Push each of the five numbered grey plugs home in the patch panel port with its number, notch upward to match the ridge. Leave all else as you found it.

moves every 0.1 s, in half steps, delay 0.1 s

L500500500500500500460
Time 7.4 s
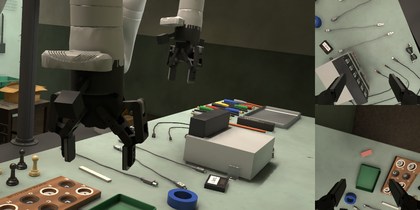C511 R485548380508600505404507526085e434442436 L521530515497599489446508583085e482431588

L485512500501492503460
L462528501504480506460
L448538504509470508460
L448540504511464509460
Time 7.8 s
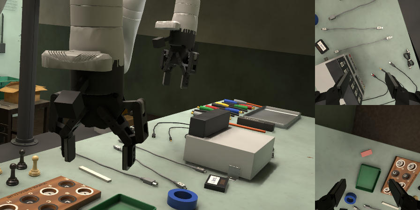C511 R485548380508600505404507526085e434441436 L516534515495599491437504577066e481431588

L453538504511462509462
L457536503511460509500
L462532503513458510500
L464530502513458510500
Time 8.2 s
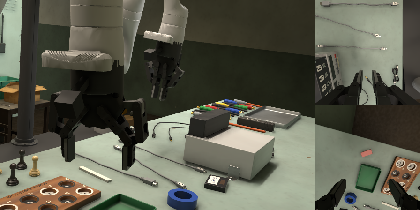C511 R485548380508600505404507526085e434442436 L505543516490599498416493554021e480432583

L469530502514456508500
L471530503517456507500
L471528503518456508500
L472526503518454508500
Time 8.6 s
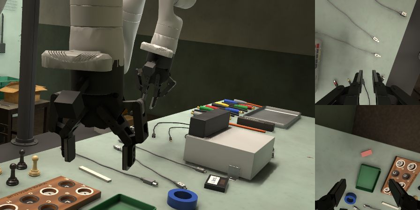C511 R485548380508600505404507526085e434442436 L498549517483598505404482522021e481435577

L475528502519454506500
L475528502520454504500
L475528502523454503500
L478528501523454501500
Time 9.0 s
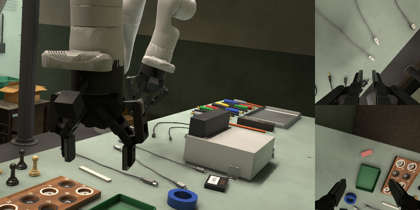C511 R485548380508600505404507526085e434441436 L493555517477597512403478488021e481438569

L480528502525454502500e494524454
L481528503525454502500
L484530502526454500500
L484532502527454498500
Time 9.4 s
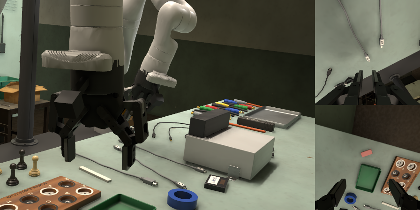C511 R485548380508600505404507526085e434441436 L488562518469593521417484446021e480443559

L487530501525460498500
L491528501521468496500
L493524501516476498500
L497522501509486499500
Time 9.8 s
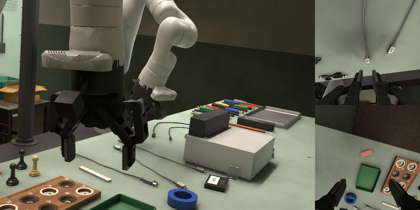C511 R485548380508600505404507526085e434441436 L485568518464589528436498423021e480450550

L498516499
hold
L500502500500500500500
hold
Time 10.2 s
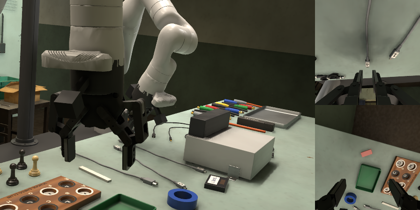C511 R485548380508600505404507526085e434441436 L485571518463588529440500420021e481452547

hold
L500508500
L498522499
L497528501
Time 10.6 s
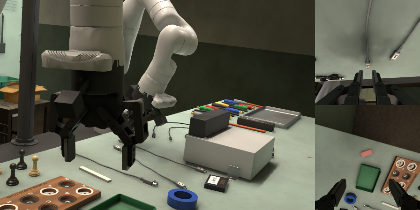C511 R485548380508600505404507526085e434441436 L485572518463588529440500420021e481452547

L500524500
L502516501
L500512500
L500506500
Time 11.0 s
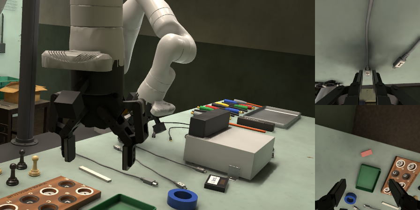C511 R485548380508600505404507526085e434442436 L485577518462588529440500420021e482455544

L500504500
hold
hold
L500498500500500500479
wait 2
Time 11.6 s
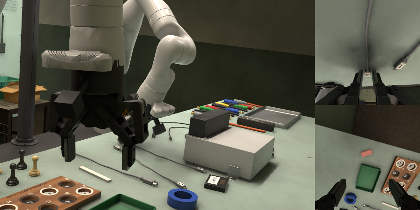C511 R485548380508600505404507526085e434441436 L485578518462588529440500420021e482455544

hold
hold
hold
hold
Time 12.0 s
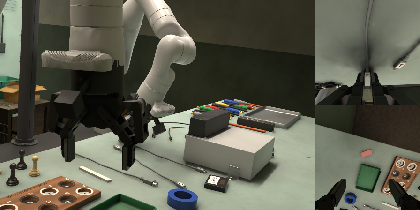C511 R485548380508600505404507526085e434441436 L485578518462588529440500420010e482455544

hold
L500472500
L499440502500502500500
L499416502498516499500
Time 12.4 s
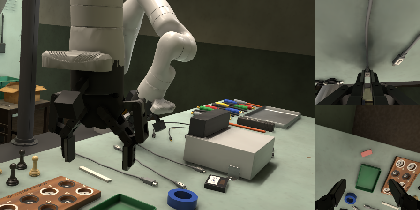C511 R485548380508600505404507526085e434441436 L485576518462588529440500420010e482454545

L497412507502534501500
L497414507502546501500
L497426507502552501500
L497438507503554499500e472490505
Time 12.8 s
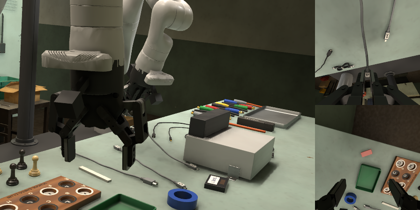C511 R485548380508600505404507526085e434442436 L485555520471589537421499439010e478447552

L497444507503552499500e470492504
L497452507502552501500
L499456508502554501500
L499458508503554499500
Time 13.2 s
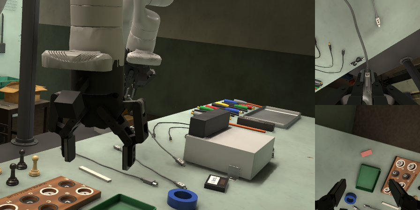C511 R485548380508600505404507526085e434442436 L484544521486588544405500470010e472445555

L499460506501552498500
L499464506500552500500
L499466506500552500500
L498468506501552498500
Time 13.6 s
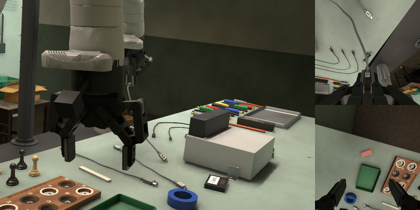C511 R485548380508600505404507526085e434442436 L484535523505588547401500511010e468441560

L498468504501552498500
L501470503500552500500
L502472505500550500500
L500474504500552500500
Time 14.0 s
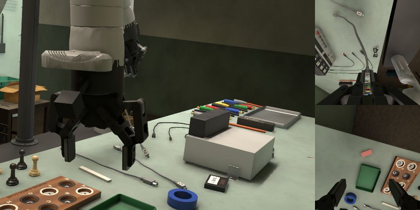C511 R485548380508600505404507526085e434442435 L485527524525588540415500553010e465437567

L499474502501552498500
L501476503501552498500
L503478503500550500500
L502478501497550501500
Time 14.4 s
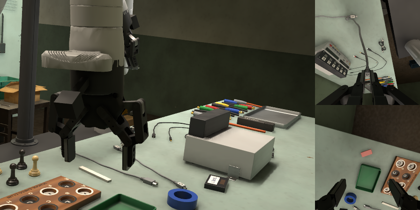C511 R485548380508600505404507526085e434442435 L485521525539588527443500582010e463433577

L502478501500552500500
L504480502500552500500
L504482500500550500500
L504484500500548500500
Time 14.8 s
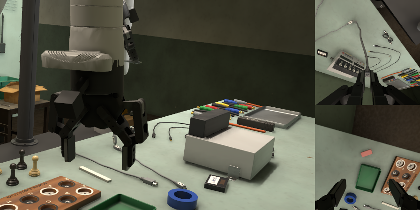C511 R485548380508600505404507526085e434442435 L485517525546588510480500598010e463429590

L504484500498546499500
L505486498497544501500
L506488496499542502500
L508490497500540500500
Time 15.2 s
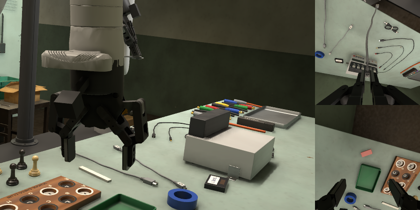C511 R485548380508600505404507526085e434442435 L487514524547588493515500599010e463426604

L508492497500538500500
L511494494499538502500
L520496489499536502500
L540510482500522500500
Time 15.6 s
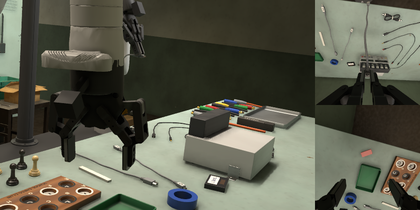C511 R485548380508600505404507526085e434442435 L489512523542588480544500590010e462426615

L563526475
L574550480
L573564488497500501500
L568576494
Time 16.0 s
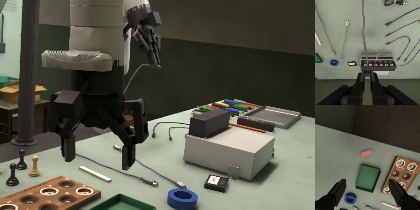C511 R485548380508600505404507526085e434441436 L503520518541589478550499587010e462426612

L564580499
L561582500e512504453
L561582500e513506445
L558580497
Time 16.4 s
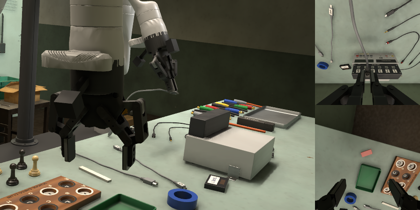C511 R485548380508600505404507526085e434441436 L517538518540588477550500587010e465427603

L559576495
L551558492
L540540489
L525522487
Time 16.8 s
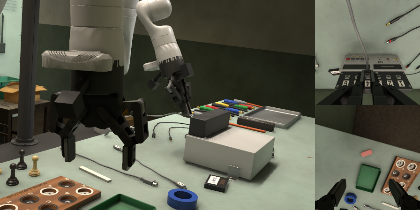C511 R485548380508600505404507526085e434441436 L529553516541588477550500587010e471429589

L519514491
L509504495
L503502499
L500500500
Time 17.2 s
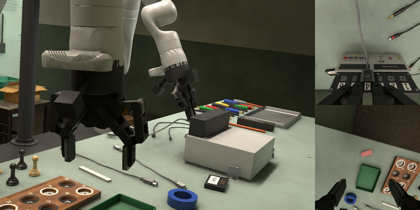C511 R485548380508600505404507526085e434441436 L533555514541588477550500587010e474431584

hold
hold
hold
hold
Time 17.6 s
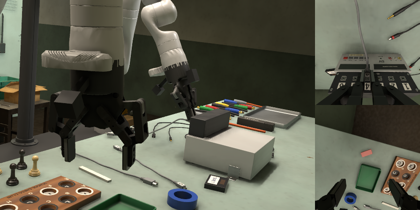C511 R485548380508600505404507526085e434441435 L533555514541588476550500587010e474431584

hold
hold
hold
hold
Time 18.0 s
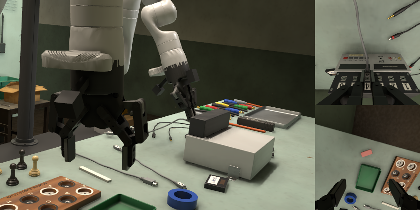C511 R485548380508600505404507526085e434442436 L533555514541588476550500587010e474431584

hold
hold
hold
hold
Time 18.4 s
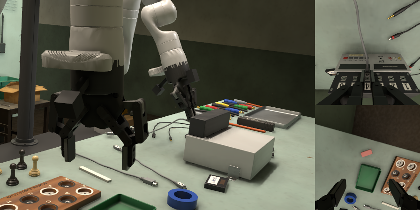C511 R485548380508600505404507526085e434442435 L533555514541588476550500587010e474431584

hold
hold
hold
hold
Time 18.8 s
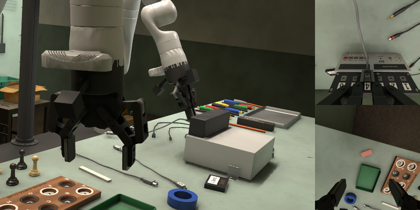C511 R485548380508600505404507526085e434441436 L533555514541588476550500587010e474431584

hold
hold
hold
hold
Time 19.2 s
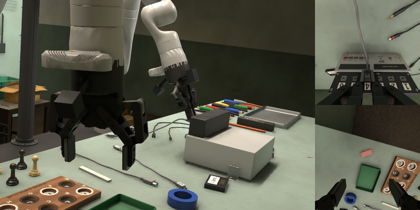C511 R485548380508600505404507526085e434441436 L533555514541588476550500587010e474431584

hold
hold
hold
hold
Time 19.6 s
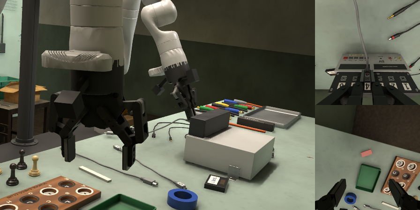C511 R485548380508600505404507526085e434441436 L533555514541588476550500587010e474431584

hold
hold
hold
hold
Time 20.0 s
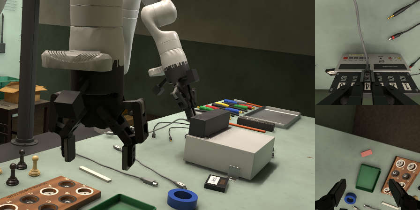C511 R485548380508600505404507526085e434441435 L533555514541588476550500587010e474431584

hold
hold
hold
hold
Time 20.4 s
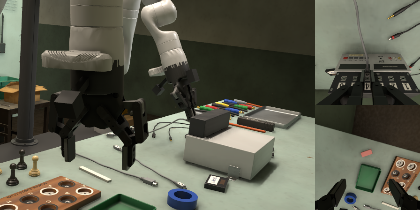C511 R485548380508600505404507526085e434441436 L533555514541588476550500587010e474431584

L503500497500502500500
L506500496500504500500
L508500497
L506498496
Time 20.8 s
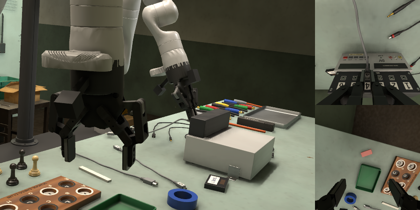C511 R485548380508600505404507526085e434441436 L534555514540588476551500586010e474431584

L507498494
L509500495
L511498494
L517496492
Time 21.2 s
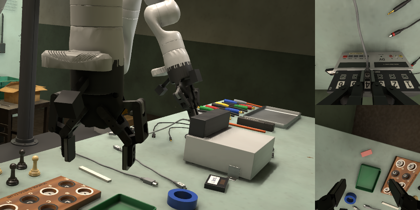C511 R485548380508600505404507526085e434441436 L535555513540589476551500586010e475431584

L522494490
L524494489
hold
hold
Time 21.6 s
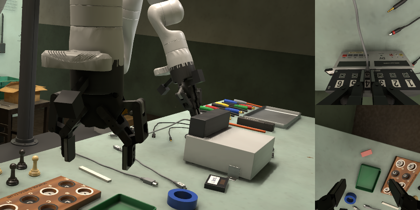C511 R485548380508600505404507526085e434441436 L536555513538589477552500586010e477432583

L509498495
L503500499
L501500498
hold
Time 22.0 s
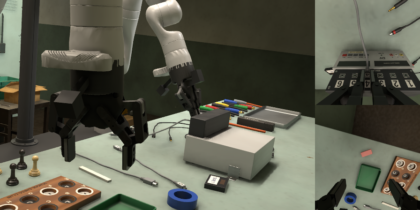C511 R485548380508600505404507526085e434441436 L536555513540588476551500586010e476432583

hold
hold
hold
hold
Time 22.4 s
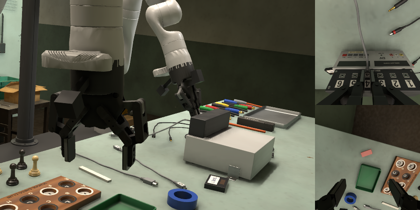C511 R485548380508600505404507526085e434442436 L536555513540588476551500586010e476432583

hold
hold
hold
hold
